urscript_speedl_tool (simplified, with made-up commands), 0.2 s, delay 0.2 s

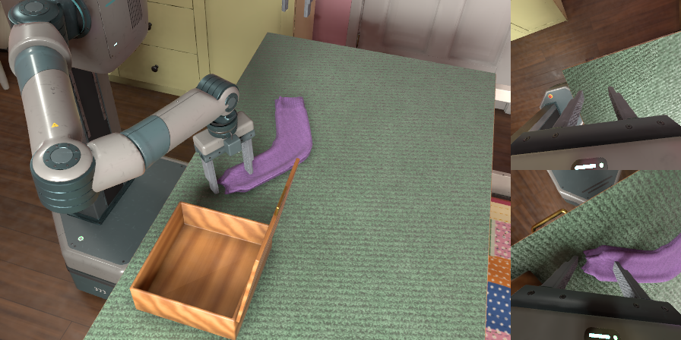R -56 923 870, 8 99 6, 82 -10 56, 86. L 120 802 1439, 0 100 0, 89 0 -46, 60. Base. Camera 945, 0 72 70, 100 0 0

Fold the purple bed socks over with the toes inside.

right: speedl(in_tool([-0.004, 0.064, 0.015, 0.00, 0.04, 0.01]), a=5)
right: rq_move(173)
left: speedl(in_tool([0.000, 0.000, 0.000, 0.00, 0.00, 0.00]), a=5)
left: rq_move(135)
set_base([0.000, 0.000, 0.00])
